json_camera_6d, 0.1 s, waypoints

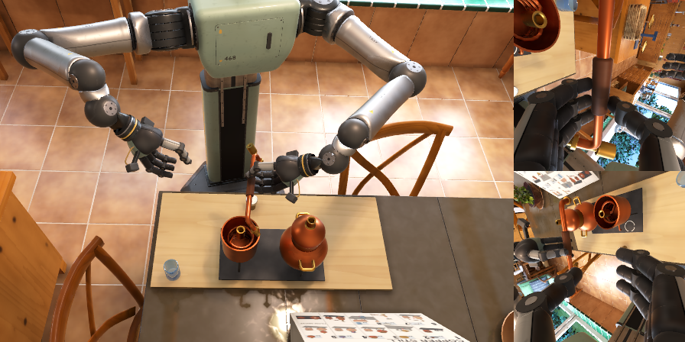R -205 -21 1137, 60 50 63, -79 27 55, 42, tips 0 -30 145, 23 29 146, 0 29 146, -23 29 147. L -8 19 1215, -85 21 47, -51 -48 -71, 16, tips 0 18 144, 23 -16 147, 0 -16 146, -23 -12 147. Base. Camera 2164, 5 -56 -82
{"right": {"position": [-0.205, -0.021, 1.137], "rotation": [-0.099, 0.825, -0.557, -0.792, 0.273, 0.545], "gripper": 0.042, "thumb": [0.000, -0.030, 0.145], "index": [0.023, 0.029, 0.146], "middle": [0.000, 0.029, 0.146], "ring": [-0.023, 0.029, 0.147]}, "left": {"position": [-0.008, 0.019, 1.215], "rotation": [-0.076, 0.853, -0.516, -0.514, -0.477, -0.713], "gripper": 0.016, "thumb": [0.000, 0.018, 0.144], "index": [0.023, -0.016, 0.147], "middle": [0.000, -0.016, 0.146], "ring": [-0.023, -0.012, 0.147]}, "base": [0.000, 0.000, 0.000]}

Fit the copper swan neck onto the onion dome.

{"right": {"position": [-0.188, -0.006, 1.155], "rotation": [-0.101, 0.823, -0.559, -0.795, 0.271, 0.542], "gripper": 0.042, "thumb": [0.000, -0.031, 0.145], "index": [0.023, 0.029, 0.146], "middle": [0.000, 0.029, 0.146], "ring": [-0.023, 0.029, 0.147]}, "left": {"position": [-0.063, 0.015, 1.216], "rotation": [-0.097, 0.834, -0.544, -0.413, -0.531, -0.740], "gripper": 0.002, "thumb": [0.000, -0.007, 0.132], "index": [0.023, 0.000, 0.140], "middle": [0.000, -0.002, 0.141], "ring": [-0.023, 0.002, 0.141]}, "base": [0.000, 0.000, 0.000]}
